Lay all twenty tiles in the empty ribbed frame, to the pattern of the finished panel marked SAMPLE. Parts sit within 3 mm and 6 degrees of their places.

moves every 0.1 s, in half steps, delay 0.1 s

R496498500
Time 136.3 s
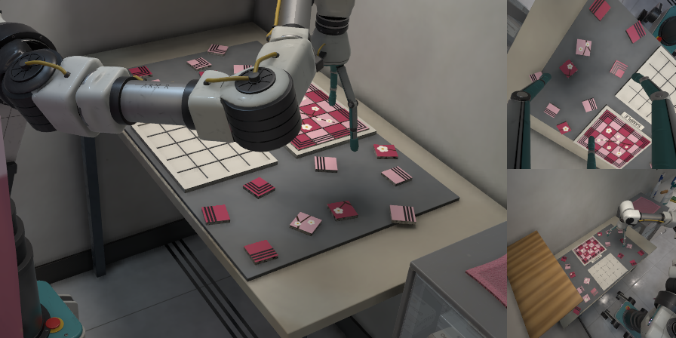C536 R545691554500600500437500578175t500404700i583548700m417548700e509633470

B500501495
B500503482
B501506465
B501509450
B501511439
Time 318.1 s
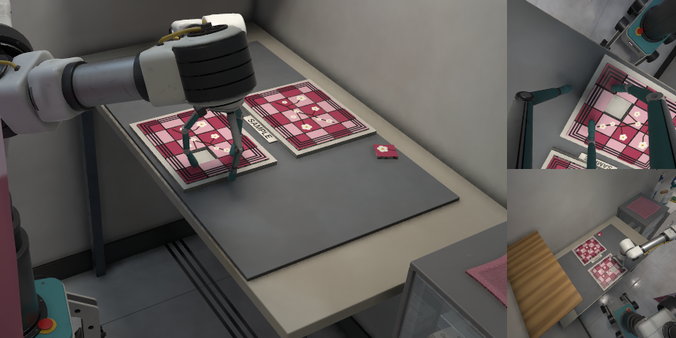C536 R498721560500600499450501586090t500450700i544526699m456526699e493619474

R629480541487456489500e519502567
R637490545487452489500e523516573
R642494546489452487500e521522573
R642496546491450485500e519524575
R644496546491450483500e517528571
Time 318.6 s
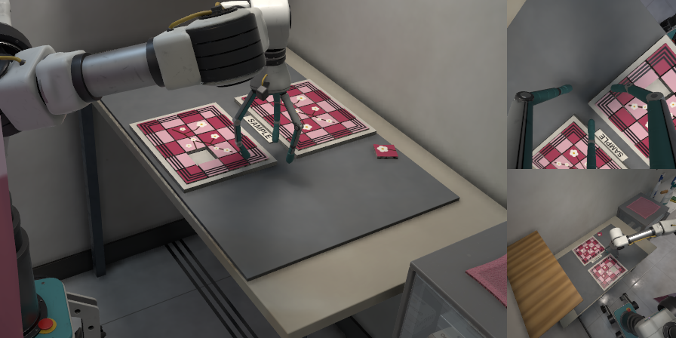C536 R526718568508599492425511565089t500450700i544526699m456525699e497619489

R641494544491450483500e515532569
R641494544493450482500e513536567
R641498542495450480500e511536565
R639498542497450480500
R637498541497450480500
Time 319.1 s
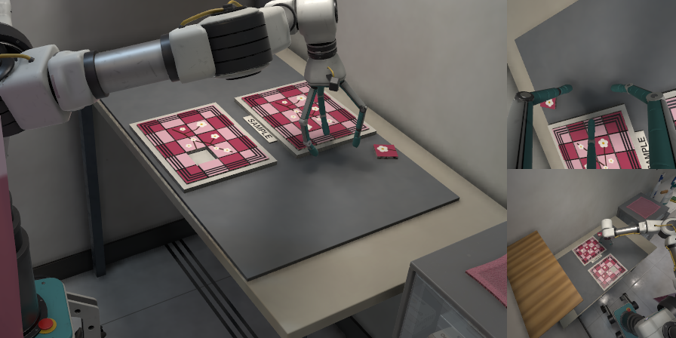C536 R560717578522597492408524531089t500450700i544526699m456525699e500626505

R627506539499454482500
R613518534501460482500e506558562
R582526524501470486500
R553528516501480490500
R525520508
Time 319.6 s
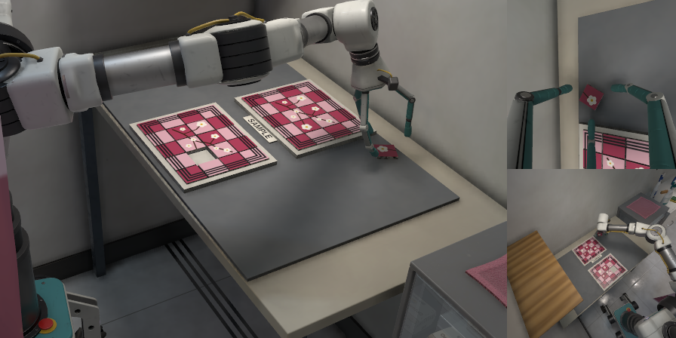C536 R587719586534594499406534501089t500450700i544526699m456525699e501637519

hold
R498500500500498496500
hold
hold
hold
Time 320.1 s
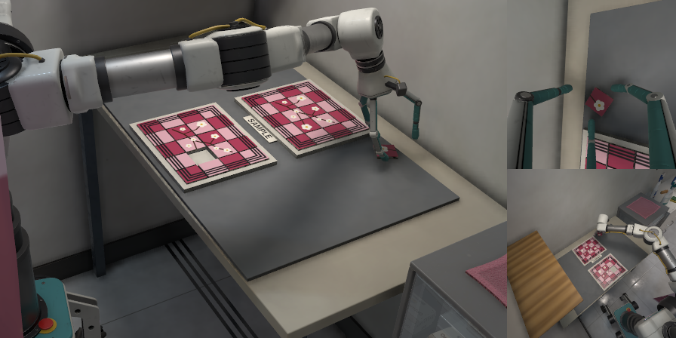C536 R592723588537593502407537495089t500450700i544526699m456525699e501640520

R498496502
hold
R496504502t500505500i495497500m505497500
R494520502500502500500t500511500i490494500m510494500
R494524500t500512500i490494500m511494500
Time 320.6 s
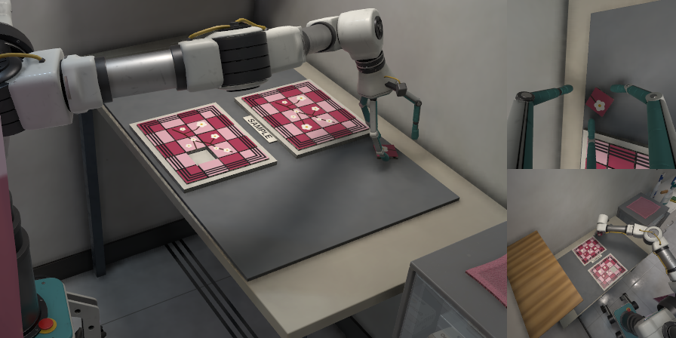C536 R592723588537593502407537495082t500453700i541524699m459524699e501640521

R494516500t500512500i490494500m510494500
R496502500t500512500i490494500m510494500
Rt500506500i490495500m509495500
Rt500505500i495498500m504498500
Rt500503499i495499499m504499499
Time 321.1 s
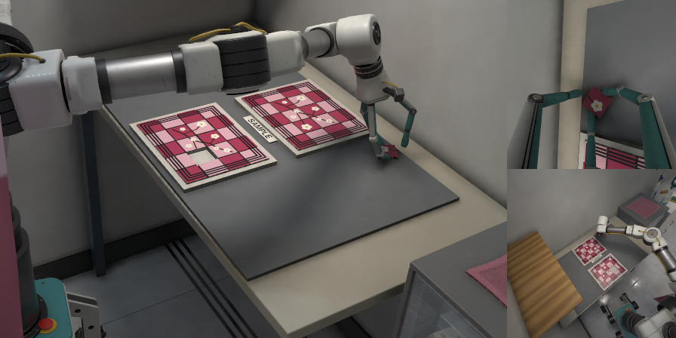C536 R592726588537593501407537496051t500470700i530515700m472515700e501642521

R494488500500504500500t500504499i494498499m505498499
R490468499500510500500t500502499
R474448498500528502500
R453436491502552504500e491456519
R435442488502574506500
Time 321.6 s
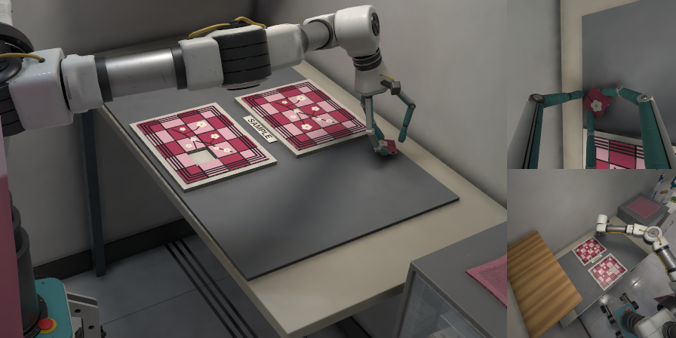C536 R590722588537593499407537502047t500474699i529514700m471514699e501639521

R425454487503588508500
R421470485503592508500
R419484486503594508500e490488531
R419490484505594508500e492486523
R417494484507596508500
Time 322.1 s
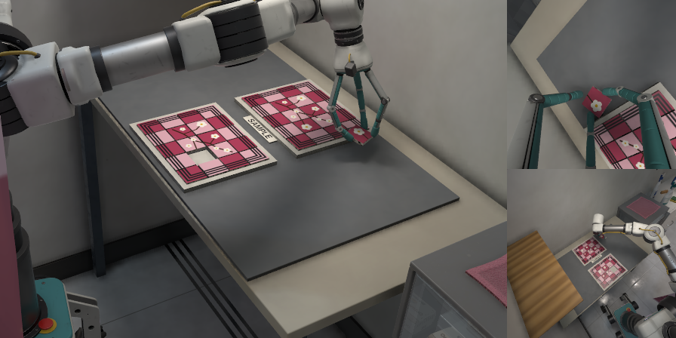C536 R572714583523595480431531565047t500474699i529514700m471514699e498631525

R417496484506596506500
R415498484506594506500e499490484
R415498484508594503500e502484474
R413498484508594501500e501478464
R413498486508596501500e499474456
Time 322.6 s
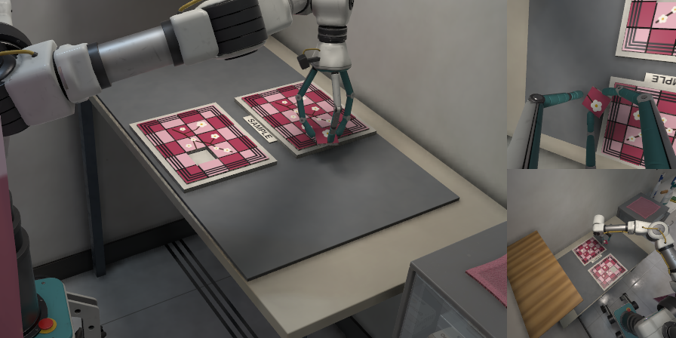C536 R554714579504597476485525596047t500474699i529514700m471514699e498626522

R411498488508596499500e499472452
R413496490508596497500e496468444
R411498490508594497500e494464442
R411498492508594497500e490464443
R411496494508596495500e486460445
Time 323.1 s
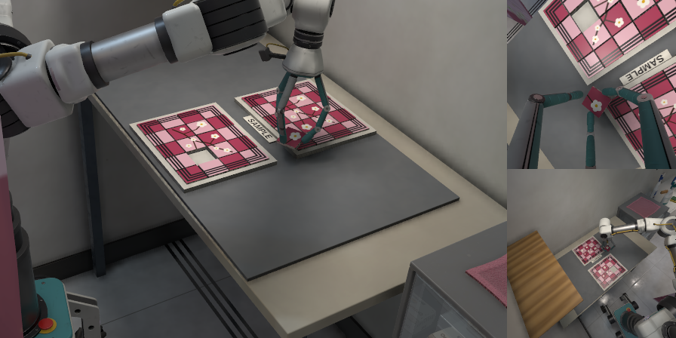C536 R531714577490598486561517578047t500474699i529514700m471514699e497618510

R411498494506596494500e480456449
R414500496504596494500e475450462
R416498498502594494500e468442470
R414496500502594494500e465440480
R416498500501596492500e465446486
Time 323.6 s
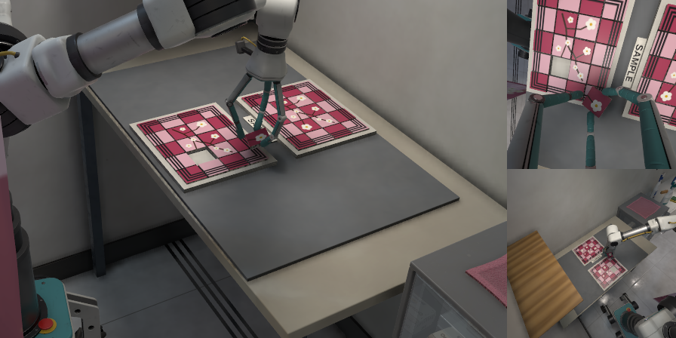C536 R512714577490599498598510516047t500474699i529514700m471514699e491605499

R418500500499596492500e471458486
R420500502497596492500e476466496
R424504501496594494500e480472501
R428508501496592494500e475466518
R434514501496586494500e470462534
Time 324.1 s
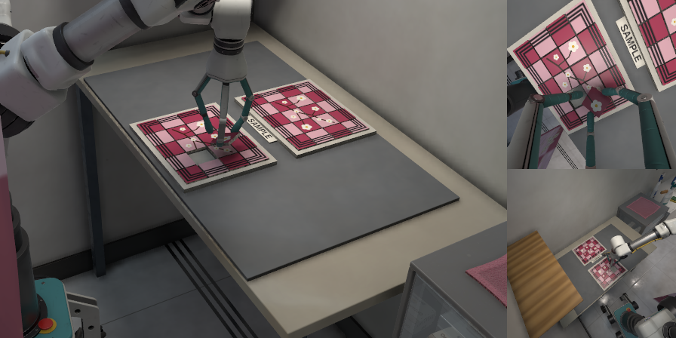C536 R495715577496600502584504445047t500474699i529514700m471514699e484594498

R444518500496572496500e469462542
R458524501496552498500e479476542
R474520500498532498500e490490529
R488512501e497498514
R494502500500506500500
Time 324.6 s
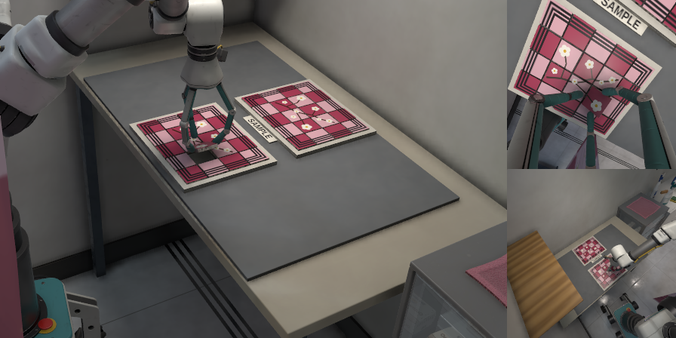C536 R485720576500600500552500414047t500474699i529514700m471514699e477587507

hold
hold
hold
hold
R498504500500498500500
R496510500500496500500
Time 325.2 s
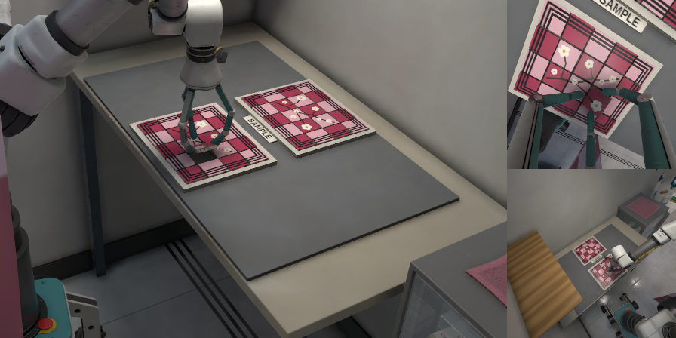C536 R485720576500600500551500414047t500474699i529514700m471514699e477587507

R496514498
R498516500
R498514500
R498510502
R496504502
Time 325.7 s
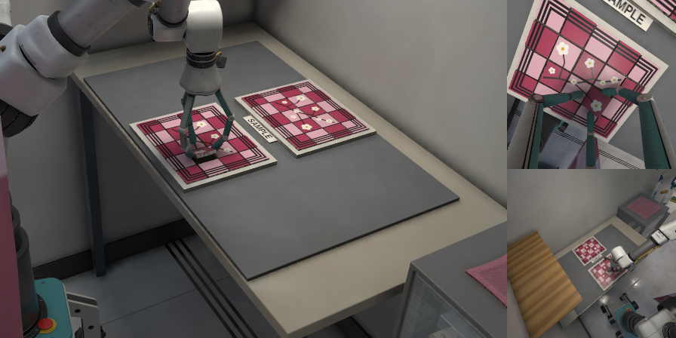C536 R485723576499600500552500415047t500474699i529514700m471514699e478588509

hold
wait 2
Rt500498500i496500499m504500499
R496500504t500489501i504504500m496505500
R496496504t500479501i512509500m488509500
R498492502t500479500i514510500m486510500
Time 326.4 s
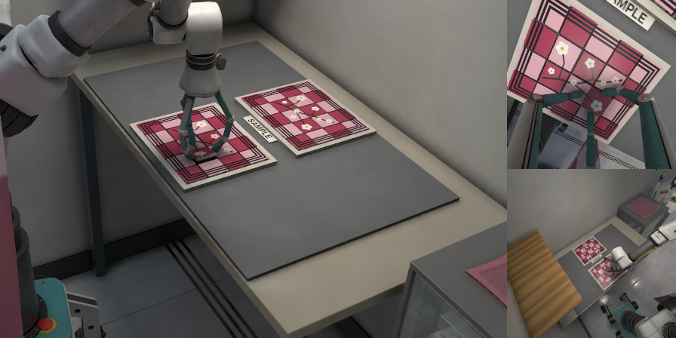C536 R485724576500600500552500415052t500470699i529516699m471516699e478588509

R498476500t500488500i512508500m489506500
R494458500i505503500
R486432499
R476414496
R463402491e462464448
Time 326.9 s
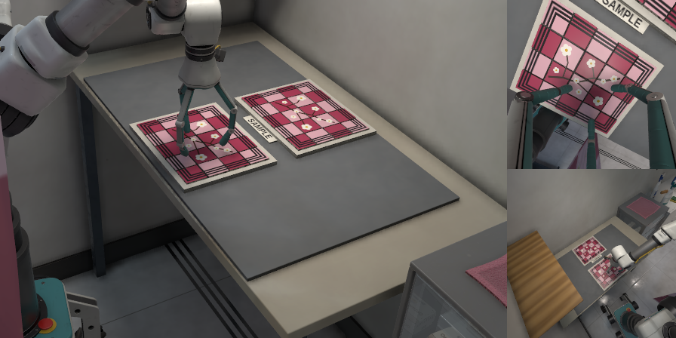C536 R484717577500600500552501415089t500450700i544526700m456525699e477586506

R455402487e458462451
R453416487
R457436489
R474462494
hold
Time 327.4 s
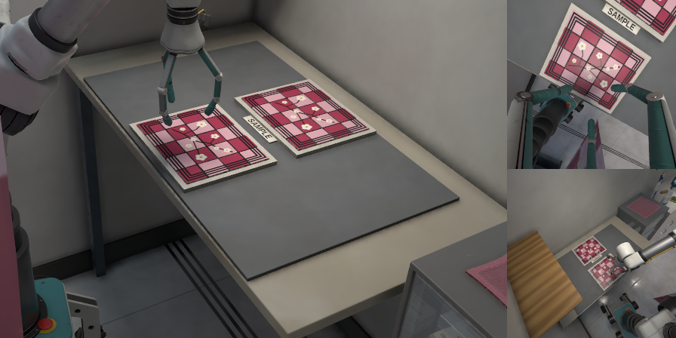C536 R476699574500600501552501415089t500450700i544526700m456525699e468578495

hold
hold
hold
hold
hold
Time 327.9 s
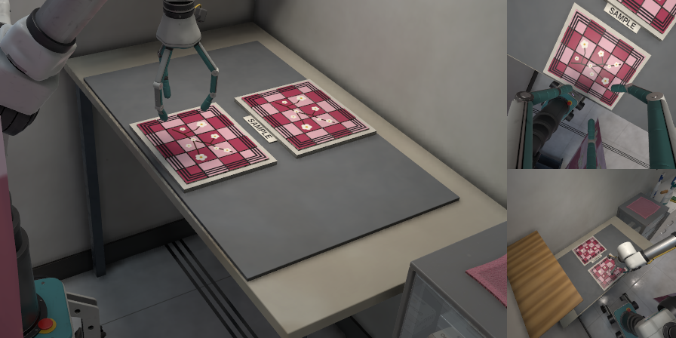C536 R474696573500600500552500415089t500450700i544526700m456525699e467577494

hold
hold
hold
hold
hold
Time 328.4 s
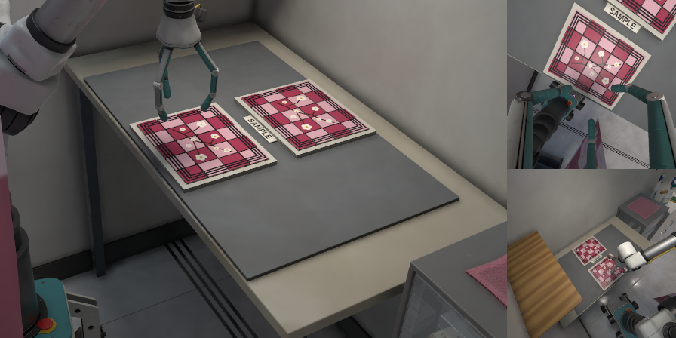C536 R474696573500600500552500415089t500450700i544526700m456525699e467577494

done
